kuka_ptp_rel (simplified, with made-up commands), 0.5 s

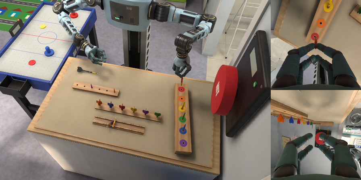R joints 16 68 -47 131 -57 16 15, 392 -50 121, 34 91 -22, -94 33 -9, 16, tips 19 -16 131, 19 16 131, -19 16 131, -19 -16 131. L joints 113 92 -99 115 87 -103 149, 383 449 185, 5 13 -99, 62 -78 -7, 0, tips 19 8 131, 19 -9 131, -19 -6 130, -19 4 130. Torso joints 644. Base. Camera 1232 481 1142, -55 -20 -81, -34 94 0

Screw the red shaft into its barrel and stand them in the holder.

L: PTP_REL {A1 -2.18, A2 -0.62, A3 0.70, A4 -5.67, A5 3.42, A6 0.86, A7 11.50}
L: GRIP(0.0)
